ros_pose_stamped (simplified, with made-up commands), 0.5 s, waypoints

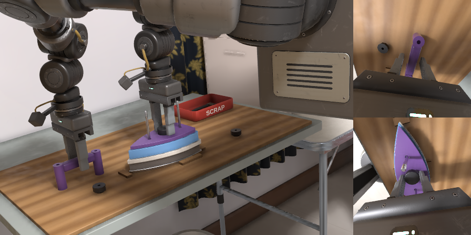R 481 22 869, 1 0 -100, 98 -19 1, 37. L 583 215 838, 0 0 -100, 98 -21 0, 42. Base. Camera -222 796 1237, 62 -72 -31, -78 -62 -10
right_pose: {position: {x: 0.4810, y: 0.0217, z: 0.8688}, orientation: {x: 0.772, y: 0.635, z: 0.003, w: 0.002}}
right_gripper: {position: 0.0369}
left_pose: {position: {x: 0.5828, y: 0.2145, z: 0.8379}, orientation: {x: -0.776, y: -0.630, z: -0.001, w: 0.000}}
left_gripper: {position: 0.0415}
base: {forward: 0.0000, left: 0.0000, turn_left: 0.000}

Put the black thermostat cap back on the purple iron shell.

right_pose: {position: {x: 0.4806, y: 0.0211, z: 0.8636}, orientation: {x: 0.772, y: 0.636, z: 0.000, w: 0.001}}
right_gripper: {position: 0.0269}
left_pose: {position: {x: 0.5858, y: 0.2148, z: 0.8357}, orientation: {x: -0.776, y: -0.630, z: -0.001, w: 0.000}}
base: {forward: -0.0001, left: 0.0000, turn_left: 0.000}
